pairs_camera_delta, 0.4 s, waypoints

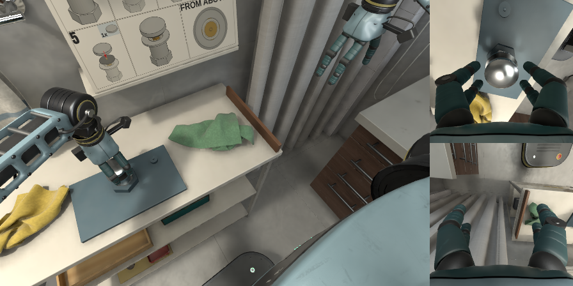R 317 -190 553, 0 57 82, -82 47 -33, 112, tips 19 -66 131, 19 66 131, -19 66 131, -19 -66 131. L -267 61 595, -1 57 82, 72 57 -39, 69, tips 19 43 131, 19 -42 131, -19 -42 131, -19 42 131. Base. Camera 630, 0 -57 -82

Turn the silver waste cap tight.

R: position x=+0 y=+0 z=+0 rotation rx=+0.1 ry=+0.0 rz=+0.0 | L: position x=+20 y=+0 z=-59 rotation rx=+0.0 ry=-0.1 rz=-0.1 grip=+2 thumb thumb_x=+0 thumb_y=+0 thumb_z=+0 index index_x=+0 index_y=-2 index_z=+0 middle middle_x=+0 middle_y=-2 middle_z=+0 ring ring_x=+0 ring_y=+1 ring_z=+0 | base forward=+0 left=+0 turn_left=+0.0
